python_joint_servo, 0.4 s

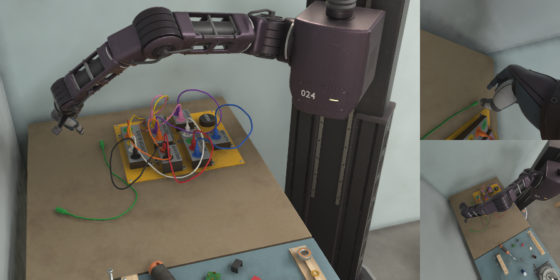R joints 110 22 134 74 -12 41 -122, 339 -580 108, -46 9 -88, -12 -99 -4, 13, tips 12 21 104, 13 57 105, 6 36 62, -8 34 55, -18 32 50. Torso joints 641. Base. Camera 1184 294 829, -73 -41 -55, -48 88 -1
arm.servo_j([1.925, 0.386, 2.341, 1.299, -0.211, 0.716, -2.129])
arm.gripper.move(0.013)
arm.move_thumb(0.012, 0.021, 0.104)
arm.move_index(0.013, 0.057, 0.105)
arm.move_middle(0.006, 0.036, 0.062)
arm.move_ring(-0.008, 0.034, 0.055)
arm.move_little(-0.018, 0.032, 0.050)
torso.move(0.641)
base.move(0.000, 0.000, 0.000)

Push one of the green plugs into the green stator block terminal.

arm.servo_j([1.856, 0.358, 2.303, 1.402, -0.345, 0.567, -2.248])
arm.gripper.move(0.014)
arm.move_thumb(0.013, 0.021, 0.104)
arm.move_index(0.013, 0.058, 0.105)
